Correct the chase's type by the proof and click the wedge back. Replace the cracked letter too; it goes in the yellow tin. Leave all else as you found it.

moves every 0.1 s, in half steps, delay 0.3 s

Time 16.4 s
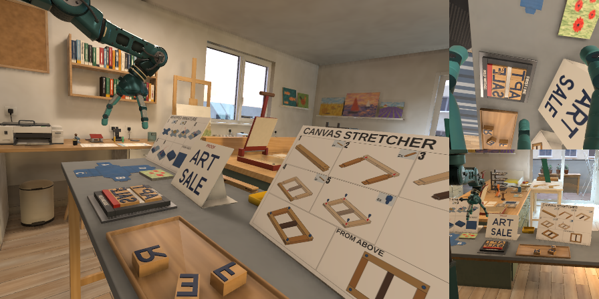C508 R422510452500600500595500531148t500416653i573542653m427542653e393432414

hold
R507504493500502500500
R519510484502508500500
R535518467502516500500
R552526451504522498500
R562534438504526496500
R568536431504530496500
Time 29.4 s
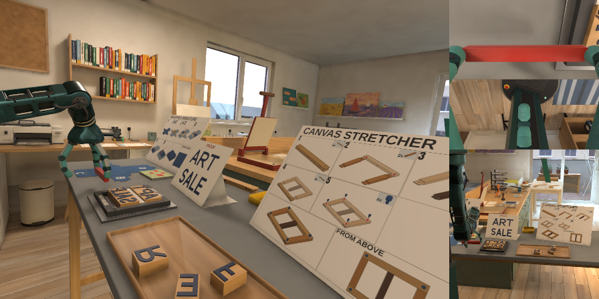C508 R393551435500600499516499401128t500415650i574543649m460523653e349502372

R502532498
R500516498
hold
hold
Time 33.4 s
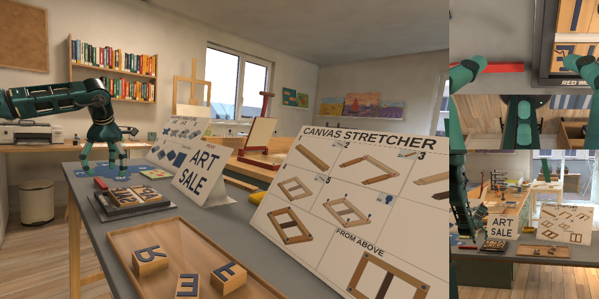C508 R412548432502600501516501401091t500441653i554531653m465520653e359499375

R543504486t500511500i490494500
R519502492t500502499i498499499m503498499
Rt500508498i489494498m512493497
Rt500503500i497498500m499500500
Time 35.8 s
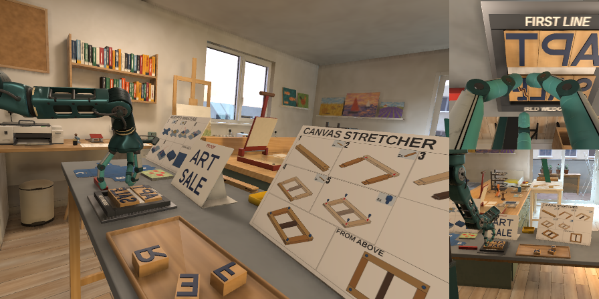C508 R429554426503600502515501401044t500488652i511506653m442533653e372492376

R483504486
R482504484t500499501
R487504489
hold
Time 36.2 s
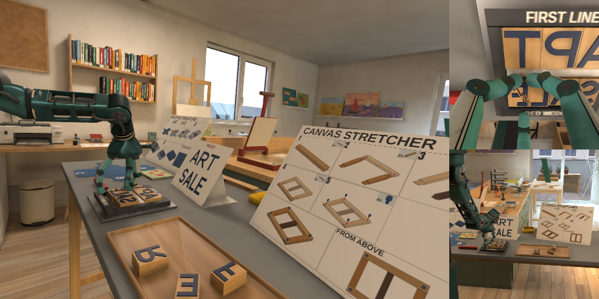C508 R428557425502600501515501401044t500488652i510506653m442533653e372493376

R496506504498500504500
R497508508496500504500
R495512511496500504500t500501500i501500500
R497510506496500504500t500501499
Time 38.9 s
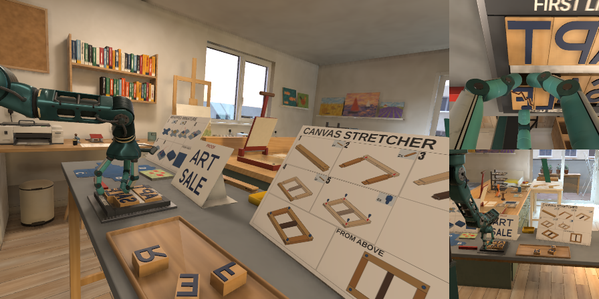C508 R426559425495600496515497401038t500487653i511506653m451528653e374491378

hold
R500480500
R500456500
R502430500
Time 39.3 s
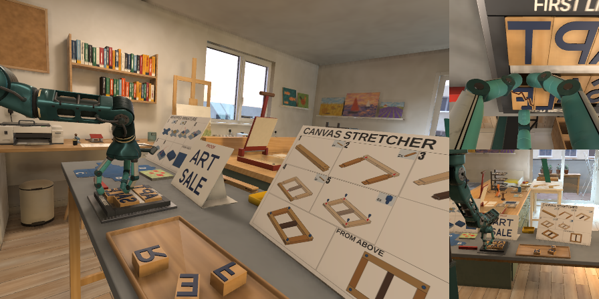C508 R426559425495600496515497401038t500488652i511506652m451528653e374491378

R500416500
R500408500
R500406498500502502500
R503406494500506502500
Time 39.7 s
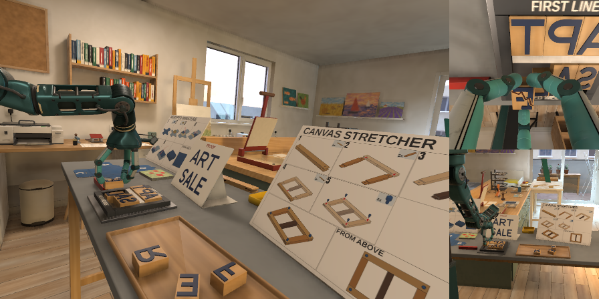C508 R426549425496600496515497401038t500488653i511506652m451528653e373492378

R509408489500510500500
R518412478498518500500
R523420468498526500500
R529436461500532500500
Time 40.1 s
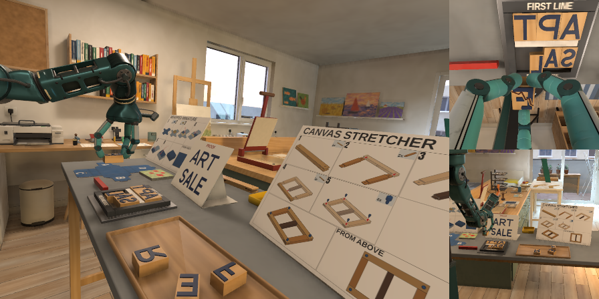C508 R426530424496600497513498401038t500488653i511506652m451528653e374491378

R530454459500536500500
R530466457500536500500
R530474457500536500500
R530484457500538500500
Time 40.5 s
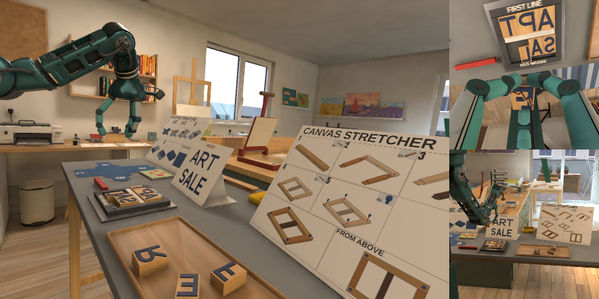C508 R431515417496600498493498400038t500488653i511506652m451528653e379488377

R532490455500538500500
R532494455500538500500
R532496455500538500500
R532500455500538500500
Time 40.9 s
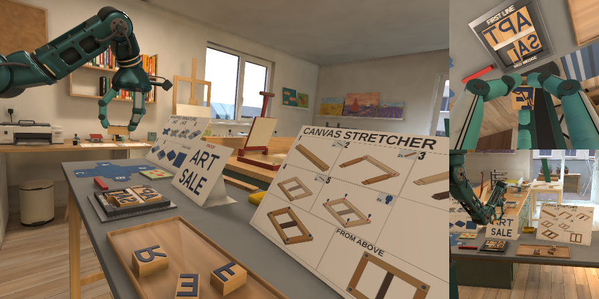C508 R437510409495600499467498406038t500488653i511506652m451528653e382487374

R534502453498538500500
R534504455498538500500
R532504455500538500500
R532504455500538500500
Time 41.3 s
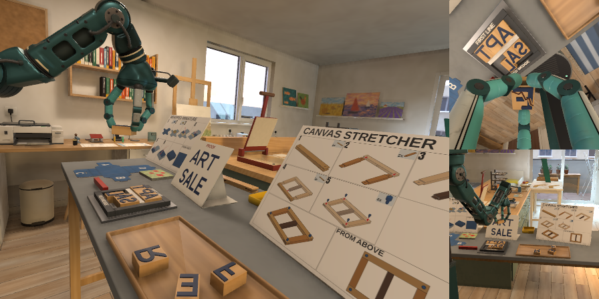C508 R444509399495600501442498418038t500488653i511506652m451528653e383487370

R532504455500538500500
R530502459500536500500
R527502463500530500500
R519502472498522500500
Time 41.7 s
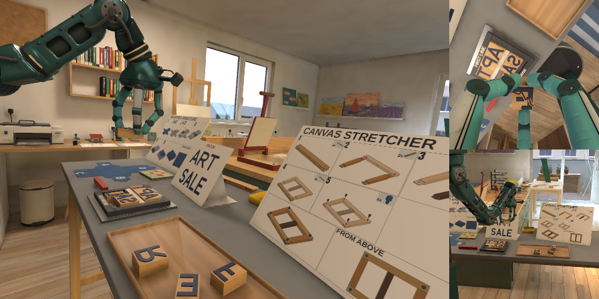C508 R451510390494600502422497437038t500488653i511506652m451528653e385486366

R510502483498514500500
R503500494
R502500498500502500500
hold
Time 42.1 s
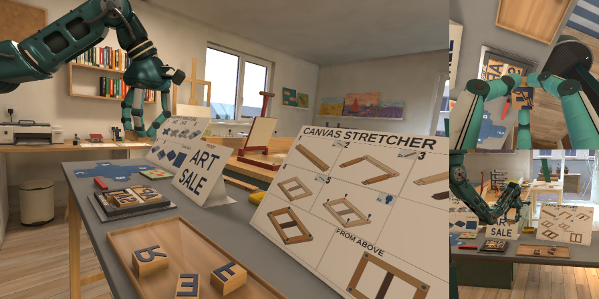C508 R456511383494600503411497454038t500488653i511506652m451528653e387485364

hold
hold
B505500501
B514500502
B525500504
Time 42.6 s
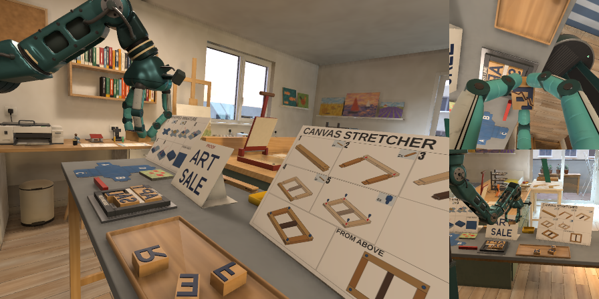C508 R457511382494600503410496456038t500488653i511506652m451528653e387485364

R506504503 B534500506
B543500508
B551501510
B559501511
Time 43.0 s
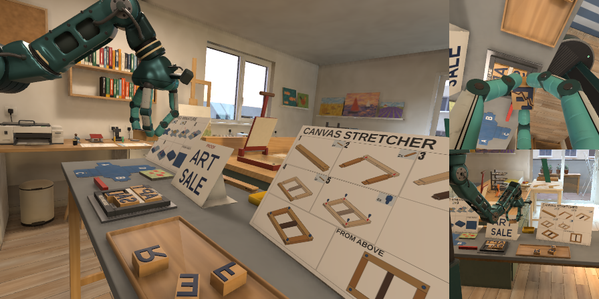C508 R462510385495600503411497455038t500488653i511506652m451528653e392485366

B564501511
B568501511
B571501512
B572501512
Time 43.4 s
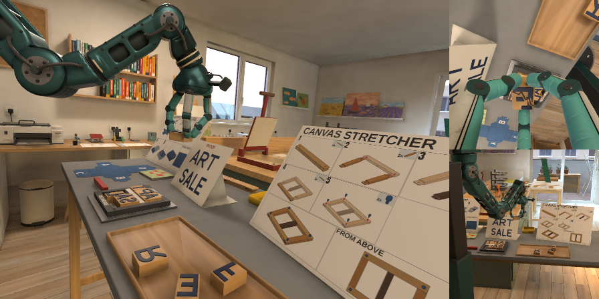C508 R482510397494600503412497452038t500488653i511506652m451528653e410485375

B572501512
B569501512
B566501511
B561501511
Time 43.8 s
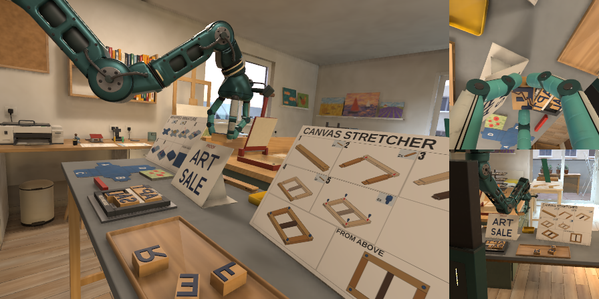C508 R508511413494600503414496449038t500488653i511506652m451528653e437485388

B556501511
B548501509
B539500506
B528500503
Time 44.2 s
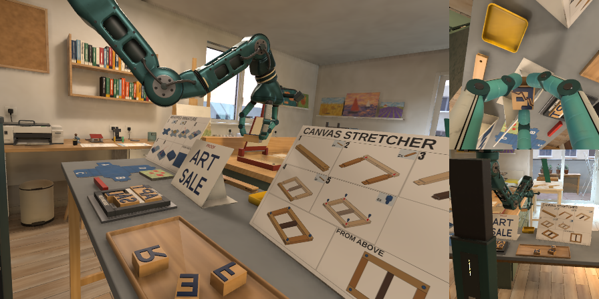C508 R531511428494600503416496446038t500488653i511506652m451528653e461485401

B518500502
B508500502
hold
hold
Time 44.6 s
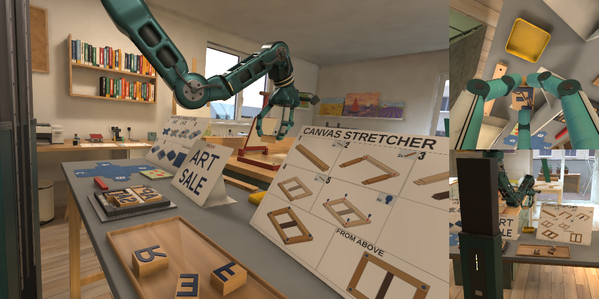C508 R545511437494600502417496445038t500488653i511506652m451528653e476485410

hold
hold
hold
R505522493
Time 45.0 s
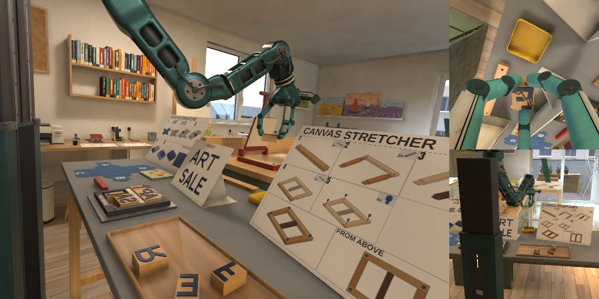C508 R545510437494600503417497445038t500488653i511506652m451528653e478485411

R507542485
R508562479
R512572479
R512578481
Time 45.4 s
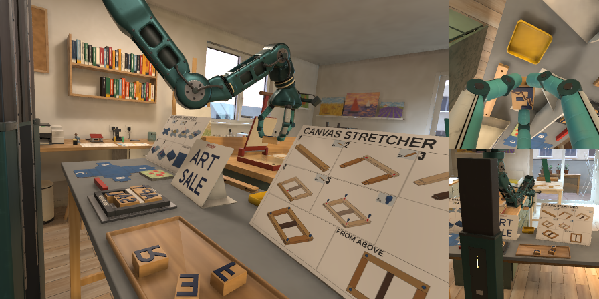C508 R545513437494600502417496445038t500488653i511506652m451528653e478485410

R511578485
R507574489500500498500
R503570492
R500566496
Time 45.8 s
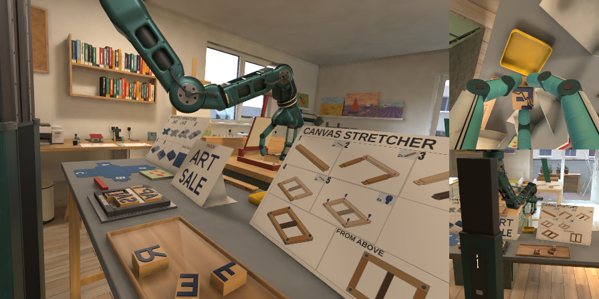C508 R548528433493600503417496445038t500488653i511506652m451528653e475488407

R500564498
R500564500
R500564500
R500560500
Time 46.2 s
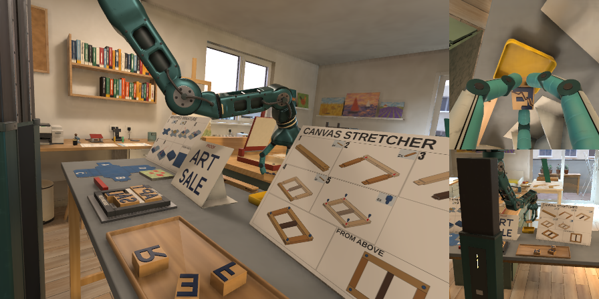C508 R548543431494600502417496445038t500488653i511506652m451528653e473490406

R500554500
R500540500
R500526500
R502512500
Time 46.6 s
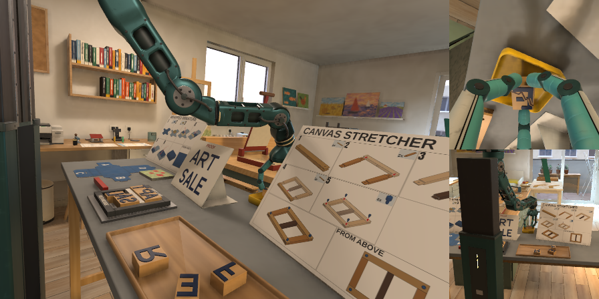C508 R548556431494600502417496445038t500488653i511506652m451528653e473490406

hold
Rt500501500i500500501
hold
Rm492505500
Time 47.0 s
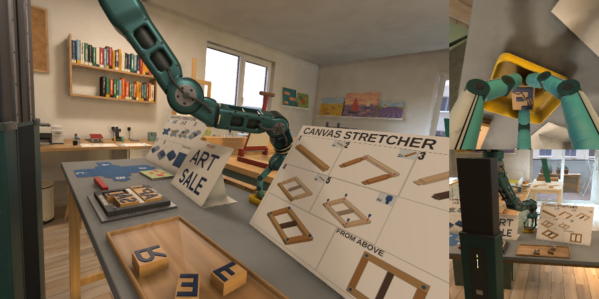C508 R549561431494600502417497445037t500488652i511506652m451528653e474489406

Ri499499500m488507499
Rt500501499m486508498
Rm490506499
Ri501501500m499501500
Rt500499500i503502500m503498501
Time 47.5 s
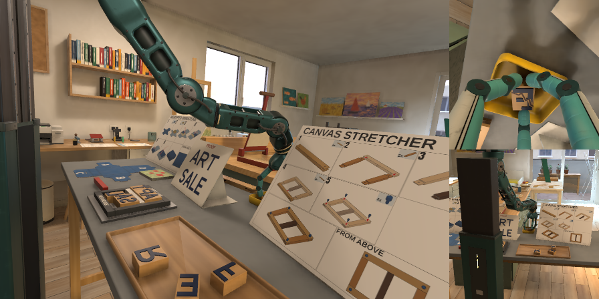C508 R549561431495600502417497445040t500488653i510506653m446531653e474489406

Ri504503501m506496502
Ri505503501
Ri505503501m502499500
Ri504502501
Ri502501502m498501499
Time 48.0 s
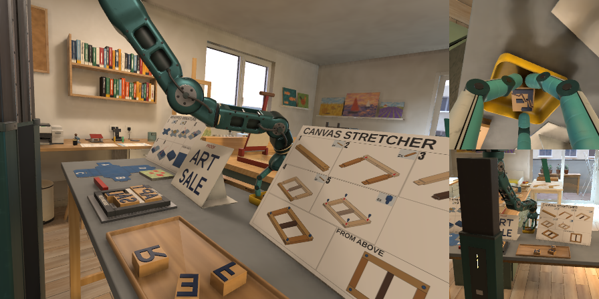C508 R549561431494600502417497445044t500488652i510506652m442533653e474489406

Ri499500502
Ri496498501
R500498500i494497500
R500478500i495497498
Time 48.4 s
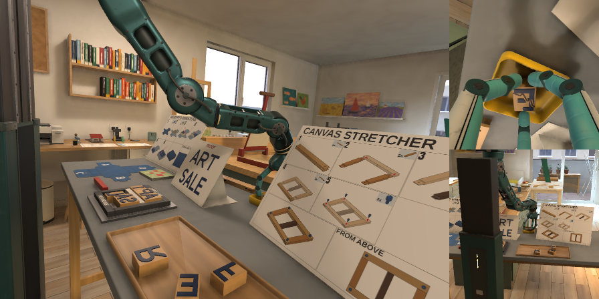C508 R549561431494600502417497445045t500488652i513507653m444532653e474489406

R500452500i499499498
R500428500i501501499
R500418500i503502500m499501500
R498412502
